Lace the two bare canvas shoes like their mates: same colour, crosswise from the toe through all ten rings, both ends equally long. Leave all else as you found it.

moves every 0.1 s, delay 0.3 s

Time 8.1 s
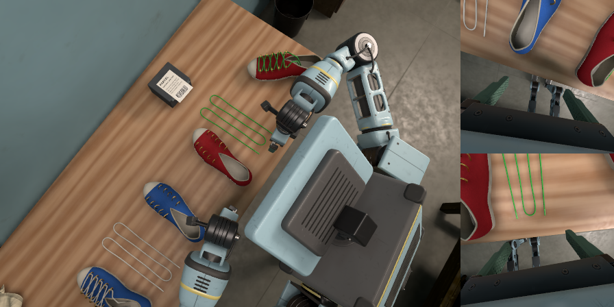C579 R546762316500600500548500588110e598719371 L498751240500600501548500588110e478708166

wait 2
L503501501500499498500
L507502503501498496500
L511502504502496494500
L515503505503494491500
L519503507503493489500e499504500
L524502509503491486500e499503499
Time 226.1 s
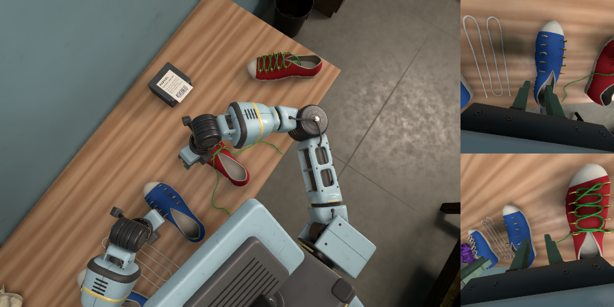C579 R471754289473593474568537563030e560725316 L445753240509599508573488568030e420708164

B498514507
B499510505
B500506503
hold
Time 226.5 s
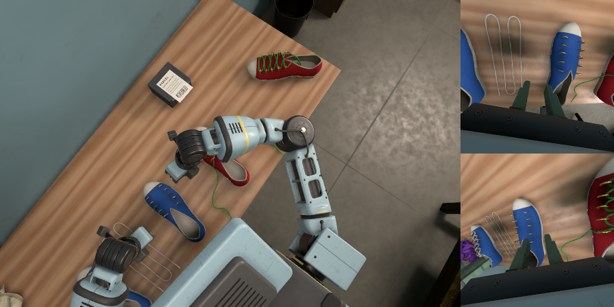C579 R463755278474593474566537565030e550725308 L438753229509599508571488570030e415708151

hold
hold
hold
hold
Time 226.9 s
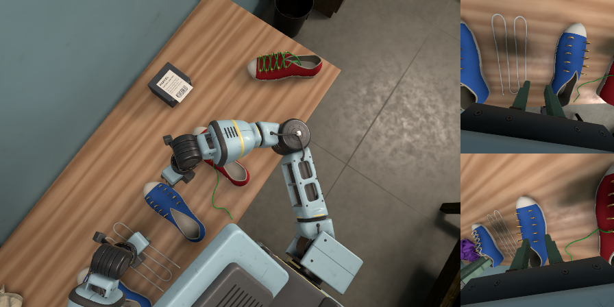C579 R461755276474593473566537566030e546725306 L436753226508599508570488570030e414708147

R499501493501499499500 L494501499501502499496
R498503484502499498500 L486501498502504497500
R496504471504498497500 L474503495504507494500
R496506460505497496500 L464504493505510493500
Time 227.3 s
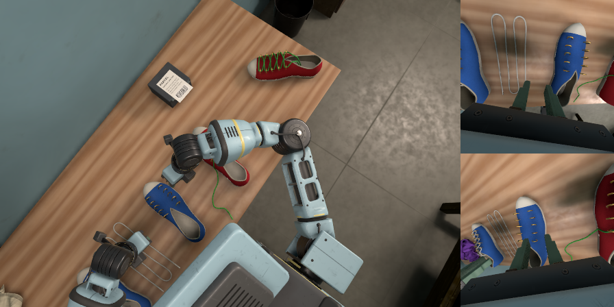C579 R461755276474593473566537566030e547725306 L437753226508599508570489570030e414708147

R495509455506496495500 L459505491505511492500
R495511454506496495500e468492487 L457504492506512491500
R495514455505497495500e466493484 L457504492506512491500
R495517455505497495500e467495483 L460504492506511492500
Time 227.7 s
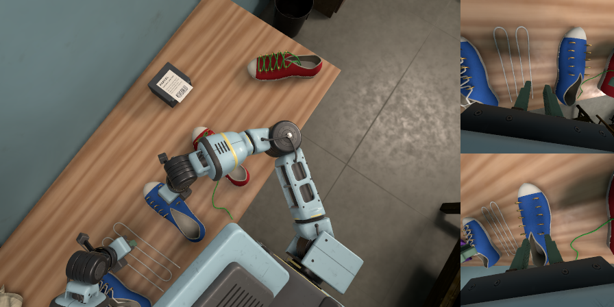C579 R459757262480596479565529570030e540724304 L424754224519597512577478560026e411714142

R495518456506496496500e465499480 L466504494505510493500
R496518456506496496500e464501477 L473504495504508495500
R496520457505497496500e465502475 L482502497503505497500
R496522458505497496500e465502471 L489501498502503499500
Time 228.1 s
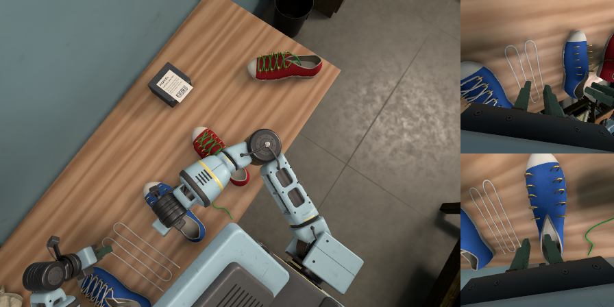C579 R457764242489599487563517576030e525721297 L406755220535592516582462543026e409720139

R496524460505497496500e467505470
R496525462504497496500e470505469 L499500500500501500500
R497523468503497496500e475507472
R497517475503498498500
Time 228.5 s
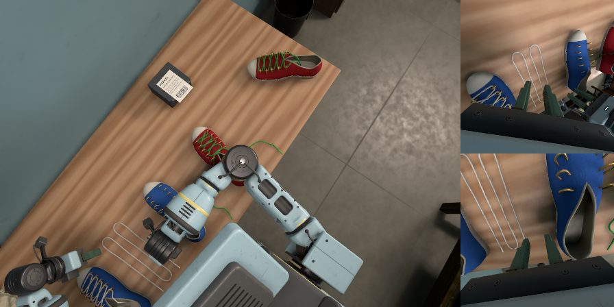C579 R455772226495600494560508580030e509722285 L399756219541590517583456536026e409723142

R499513483502499498500
R499506489501499499500
R499503495
hold
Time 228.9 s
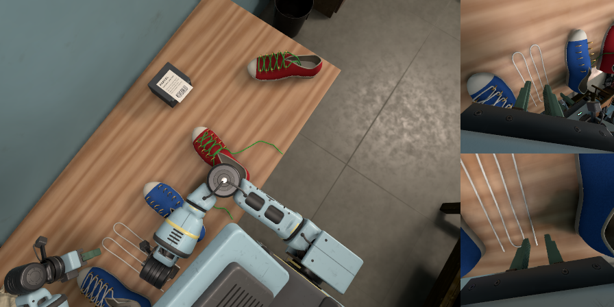C579 R453782211501600501557499582030e498724273 L398756219541590516583456535026e409723142

hold
R500506501500500500494
R499512501
R498517501
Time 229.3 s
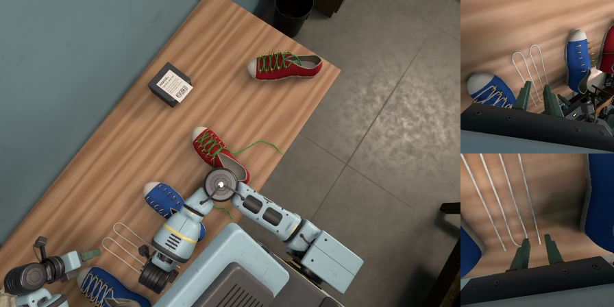C579 R453783209501600502556498583030e496725270 L398756219541590516583456535026e409723142

R498520501
R499517502
R499510501
R499504500
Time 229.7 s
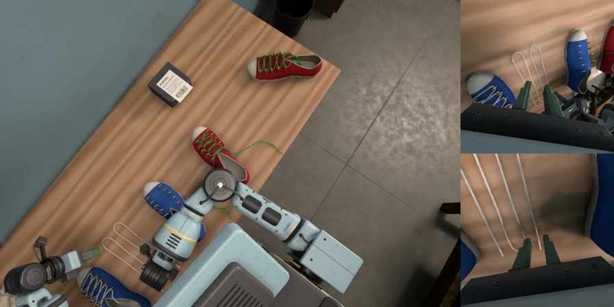C579 R452789210502600502556498583024e495728270 L398756219541590516583456535026e409723142

hold
hold
hold
R500501500
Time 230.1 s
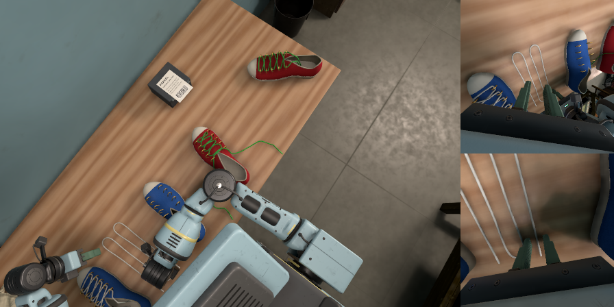C579 R452793210502600502556498583024e495731270 L398756219541590516583456535026e409723142

R500503500
R500504501
R500500500
hold
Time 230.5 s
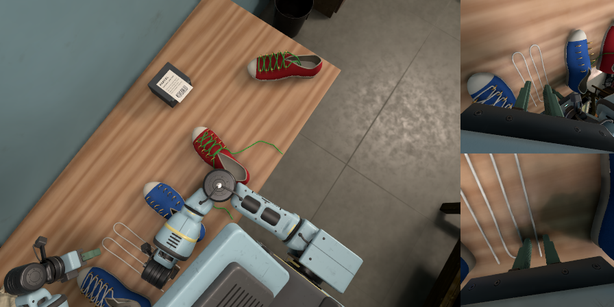C579 R452793210501600502556498583024e495731270 L398756219541590516583456535026e409723142

hold
hold
hold
hold
R500500501
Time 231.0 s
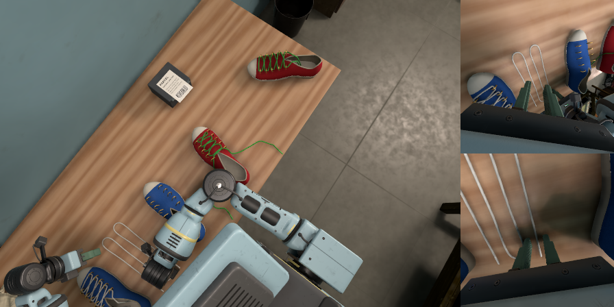C579 R452794210501600502556498583024e495731270 L398756219541590516583456535026e409723142

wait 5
R500500499500500500476
hold
hold
hold
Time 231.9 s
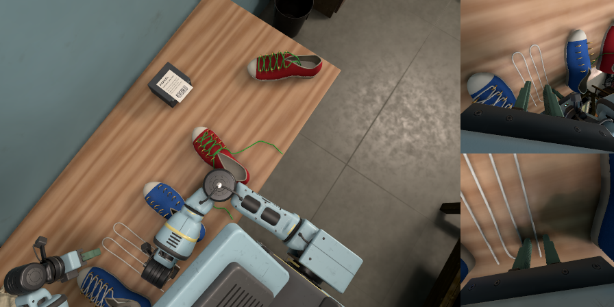C579 R452794210501600502556498583023e495731271 L398756219541590516583456535026e409723142

hold
hold
R500492501
R501484503500501500500
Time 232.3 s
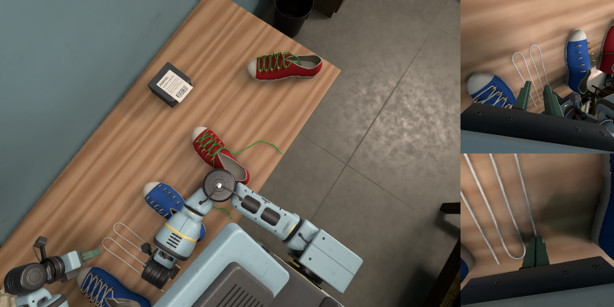C579 R452794210501600502556498583001e495731270 L398756219541590516583456535026e409723142

R502477515499503500500
R502473528498504500500
R495474537497505500500
R487481540497506500500
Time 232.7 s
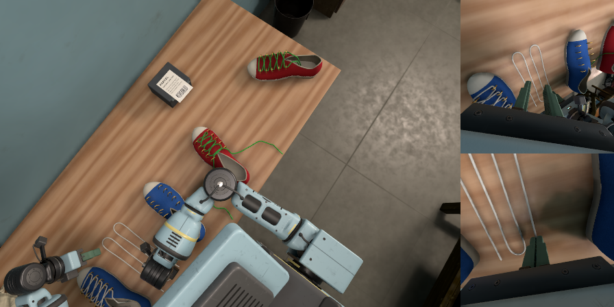C579 R452789211501600501557498582001e496730271 L398756219541590516583456535026e409723142

R477489539497506500500e510496511
R469496537497506500500e504499504
R466499536498506500500e498502498 L503502504501501500500
R466500536498506500500e494503494 L507504509503503500500
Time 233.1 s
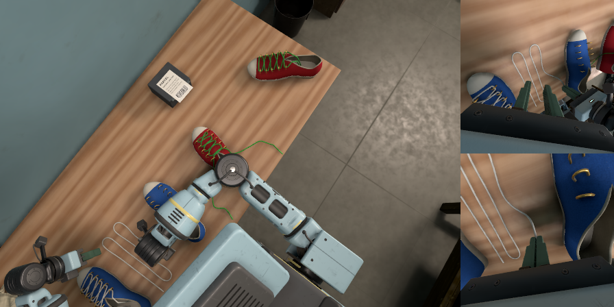C579 R449779227501600497564502577001e503726280 L398756219541590516583456535026e409723142

R466500536498505501500e492504492 L513507517505506499500
R466499536498505501500e489504488 L517509524508509499500
R467500535497506500500e486502483 L520512528509510499500
R469499534497506501500 L521511528509510499500
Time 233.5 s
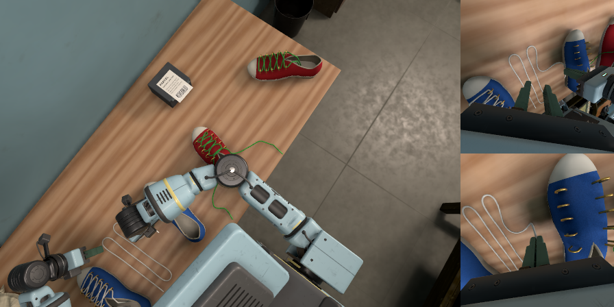C579 R436778241501600493570504571001e503726280 L400757221541590517584455532026e409723143

R478498536497509501500 L522513529509510499500
R488497539495512501500 L522513530510511499500
R499496538493514501500 L523513531510511499500
R508495535493516500500 L523513531510511499500
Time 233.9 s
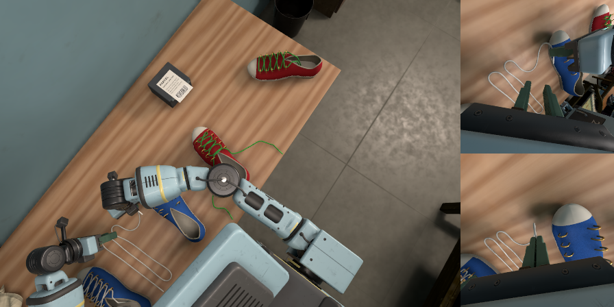C579 R420777259499599487577509563001e497727273 L410763234546586523586451511026e411728149

R513497525493516500500 L522514529509510499500e511511520
R516500514493515501500 L521516525508508499500e509508518
R517504504494513501500 L518517519505505499500e508509512
R516507497495511500500 L515518511
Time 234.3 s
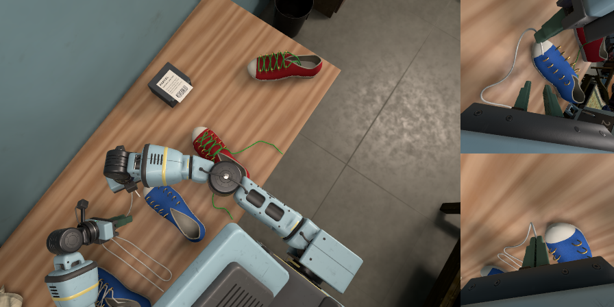C579 R421774275494597478589515543001e498728275 L420768248552581527585449489026e415734159

R510509495496506500500 L510513506501500500500
R504510497498502500500 L505508503
R501507499 L502504501
L501502500
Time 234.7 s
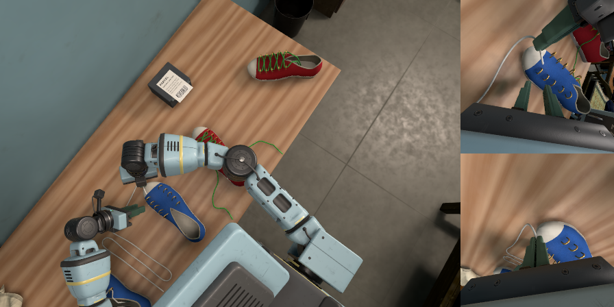C579 R428777276489595471595519525001e509732287 L427776255555579528584449481026e418738165

hold
hold
R500501498499501499500 L500500500500500500494
R500502496498503498500e499497499
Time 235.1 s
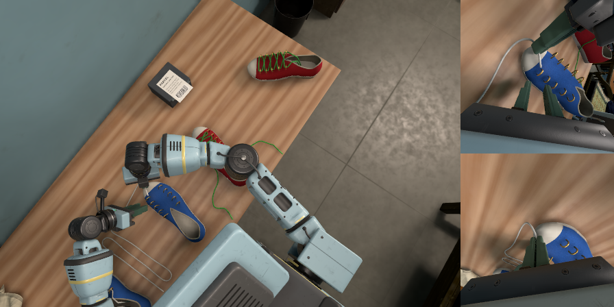C579 R429779275488595470595519524001e511734288 L428778256555579529584449480026e418740165

R501502493499503498500
R502502493500502498500 L501501500501499500500
R502501494501502500500 L502502501502499500500
R501501495504503503500 L501502501502499500500
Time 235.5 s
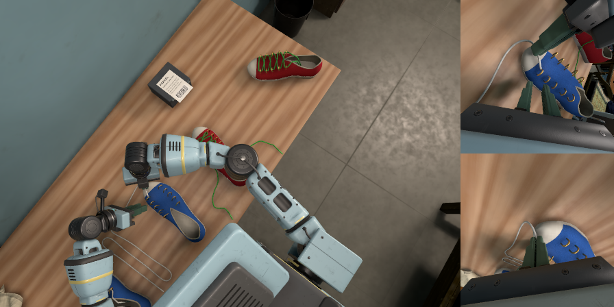C579 R429780274489594469596518522001e511733288 L428778256555579529584449480020e418740165

R502500497507506506500 L501502501502498500500
R503499497509507508500 L502502500502498500500
R502498497511508509500 L502502500502499500500
R502498497511508509500 L501502500
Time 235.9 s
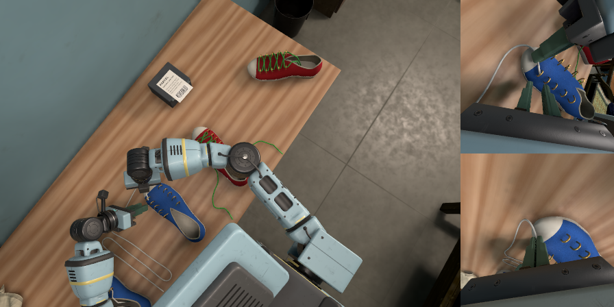C579 R429781271487595472597518518001e512733289 L429778256554578531584450480020e418741164

R502499497510508509500 L500502501501499500500
R502499497510508509500 L501502501502499500500
R502499497509507507500
R501498497507505505500
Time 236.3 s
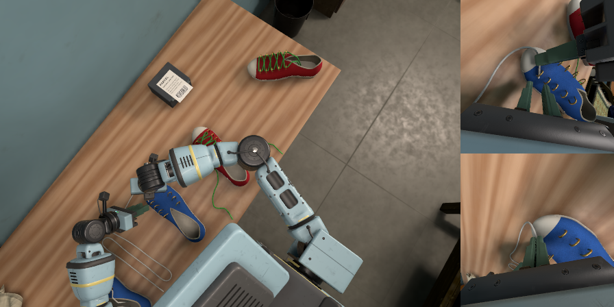C579 R431780270473596489595528511001e519731294 L429779256554577534584450481020e417742162

R501499499505503504500
R500500500503502503500 L501501500
R500500500
hold
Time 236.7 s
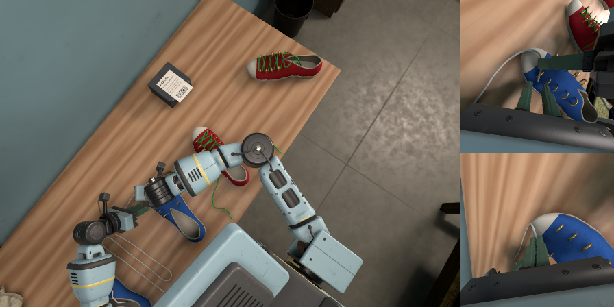C579 R431780269461592507592539506001e522729296 L430780256553577536585450480020e416743161

hold
L501502502499499500489
L503505503498498500500
L504506504497498500500
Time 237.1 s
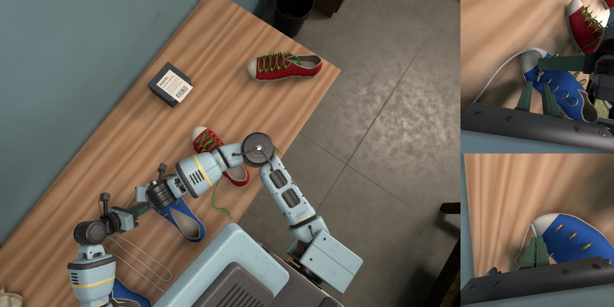C579 R431780269459591509591540505001e523729296 L430780256553577536585450480020e416743161

L503506503
L503505502
L503504502
hold
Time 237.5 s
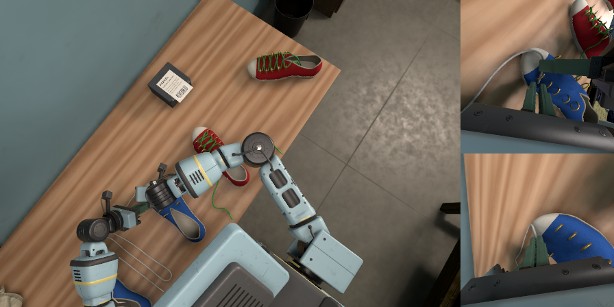C579 R431780269459591509591540505001e523729296 L431782258552578535585450484007e417743162

hold
L500501500500500500493
hold
hold
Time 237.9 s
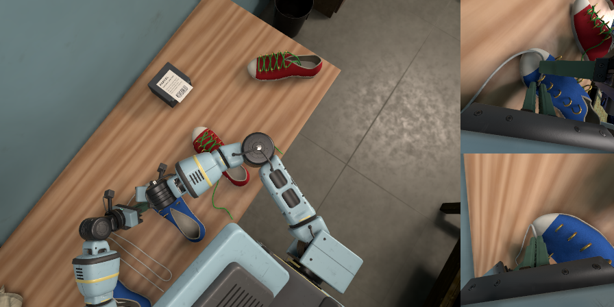C579 R431780269459591509591540505001e523729296 L432783258552578535585450484007e418744163

hold
hold
hold
R500500500500500500510
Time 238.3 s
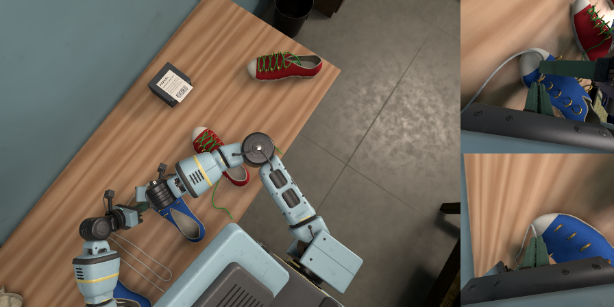C579 R431780269459591509591540505001e523729296 L432783258552578535585450484003e418744163

R500500500500500500507
hold
hold
R501499500 L500500498499500500500
R502496500e500495500 L501500496497501499500
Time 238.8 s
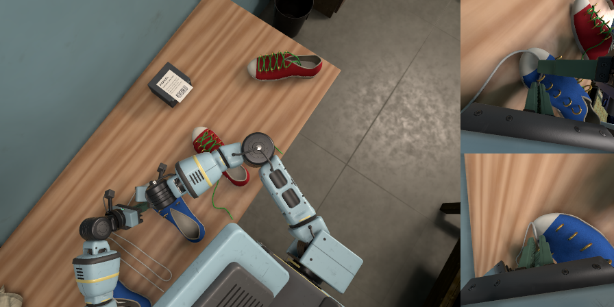C579 R431780269459591509591540505006e523729296 L432783258552578535585450484003e418744163

R503492499e502493501 L502501493494503499500
R504490498e503492501 L503502490492504498500
R505489497499500500500e503493501 L502499489492502497500
R504489494497499500500e504497502 L501495489492499494500
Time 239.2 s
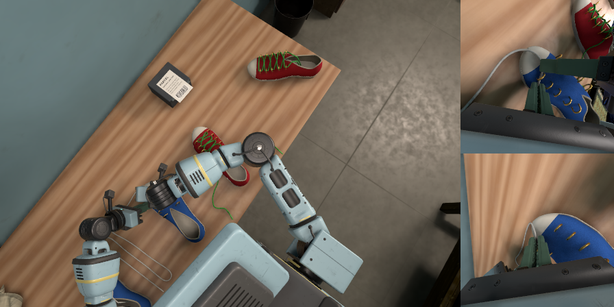C579 R432779269459591509591540505006e523728296 L432783257553578533585449485003e418744163

R504491490495497500513 L502492488492497491500
R503490487493496501500 L502488488492495489500
R503491485491496501500 L502488488492493488500
R503494484490496501500 L503491488492492487500
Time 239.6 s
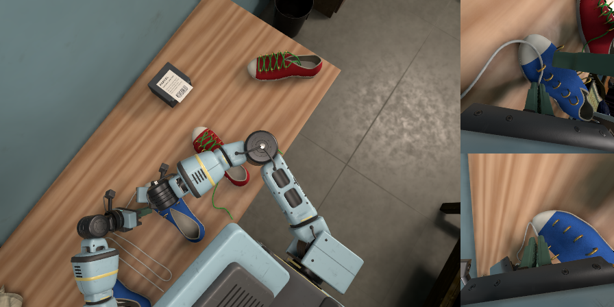C579 R434775267459591507591540505006e524726297 L433783253558578522581443489003e419743165

R502495483490496501500 L505492489491493487500
R502497483491495501500 L506493490491493487500e497503492
R503499485492496501500 L505493490492493488500
R502499488493497501500 L505493489492493488500
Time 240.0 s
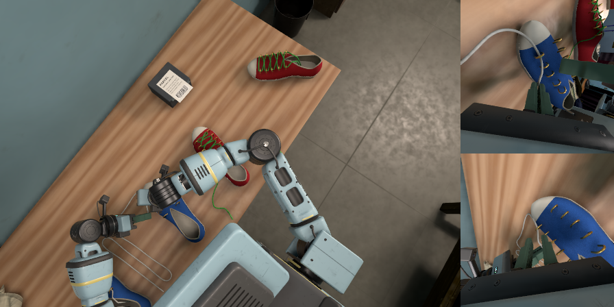C579 R435771261458590493590542505019e526727298 L434778247569570519570429505003e417744162

R501501490494497501500 L505494490493493489500
R499505493496498500500 L504495493494494490500
R498506495498499500500 L503496495495496493500
R498505497 L502497496497498496500
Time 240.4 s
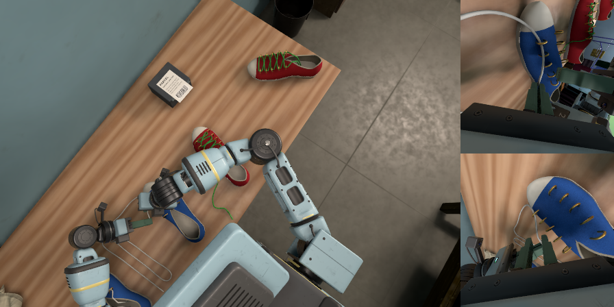C579 R436770254458588479590544505019e527730299 L437775243579558519554419522003e416746158

R499503499 L502498498499499497500
hold
hold
hold
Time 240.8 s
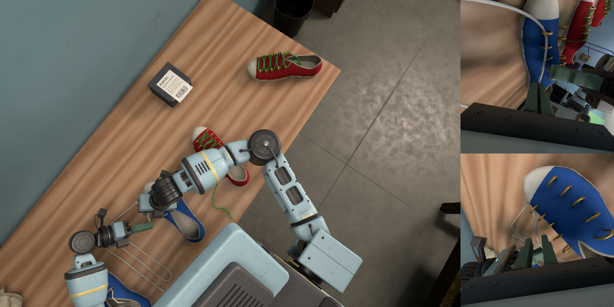C579 R436772252458587475589545505019e527732299 L438773240584551520544416531003e414748155

R498504498499501500495
R497507497499503500500
R497508498499503499500
R497507498499503499500
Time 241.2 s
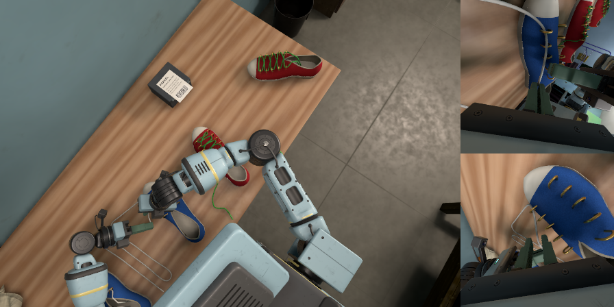C579 R435772251458587475589545505019e527732299 L438773240585549520542415531003e415749155

R498504499499502500500
hold
hold
R500500500500500500486
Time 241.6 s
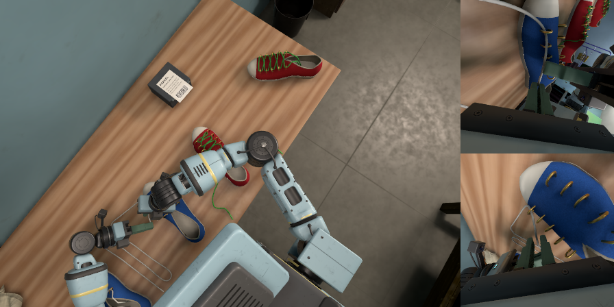C579 R434776250457587475590544500014e526734298 L438773240584549520542415531003e415749155

Re500496500
hold
R500500500
hold
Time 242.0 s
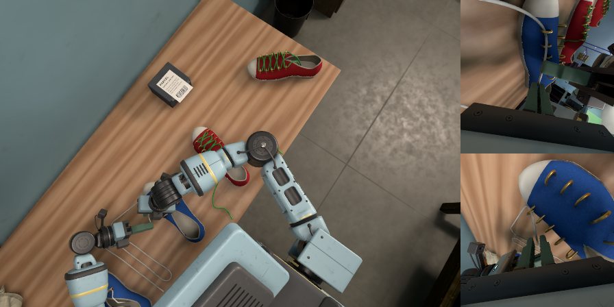C579 R434776250457587475590544500005e526734298 L438773240584550520542415531003e415749155

hold
L500500500500500500510
L500500500500500500507
hold
hold
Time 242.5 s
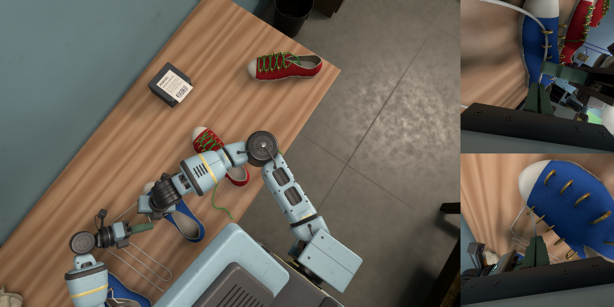C579 R434776250457587475590544500001e526733298 L438773240584550520542415531003e415748155

L499500500
L494497498
R500499501 L489493497
R500494506499499501500 L488493497
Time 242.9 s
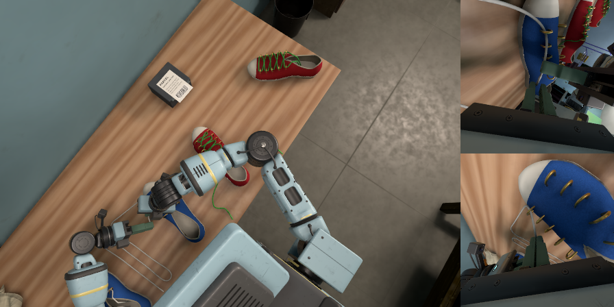C579 R434776250457587475590544500001e526733298 L438773240584550520542415531009e415748155

R500489513497498501500 L491494498500500501517
R504488527494496502500 L496496502500500503500
R510490539492494503500 L500498507501500506500
R516497546493495503500 L503499513502500512500
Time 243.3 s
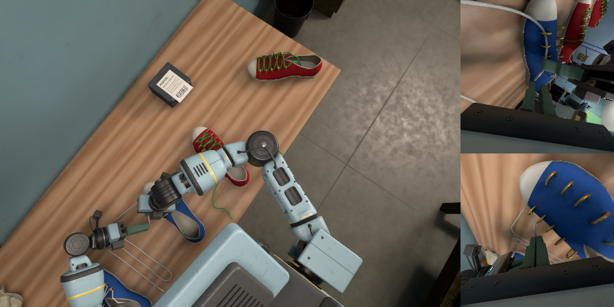C579 R434775251457586474589545500001e526733298 L434771239584549520542415531009e414747155

R519503547494496503500e530510510 L504498516503500516500e499482505
R521508546495496502500e528509508 L505497517503499518500
R522510545496497501500e525509506 L505497518503499518500
R522512541497498501500e522508505 L504496519504499518500
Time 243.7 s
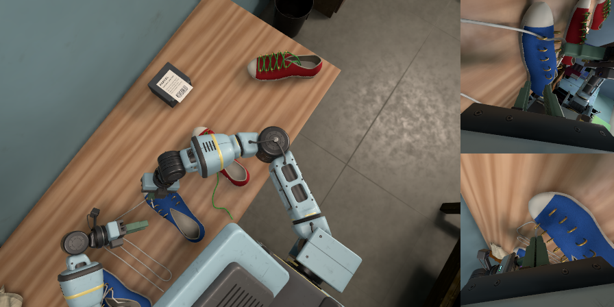C579 R438771267456582462588548502001e536737303 L434770242579558521551419530026e414744156

R519514535497498501500 L504498519504499518500
R509519520498498501500 L505496519504500518500
R498523505498498501500 L504497518503500519500
R486516495498498501500 L504497518504499519500
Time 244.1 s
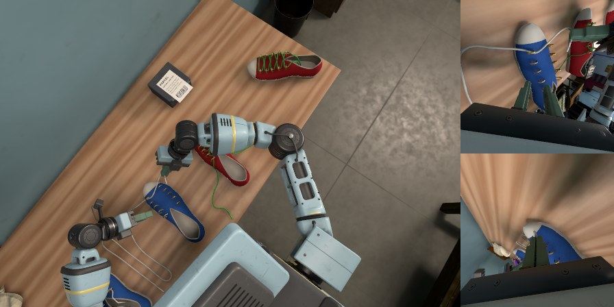C579 R447775286456577455586551502001e548741306 L436769250560576526571435527026e415735159

R478504491498498501500 L504497519504499518500
R476499489498499501500 L504497519504499518500
R477499489498499501500 L504497518503499517500
R483499489 L505499516503500515500
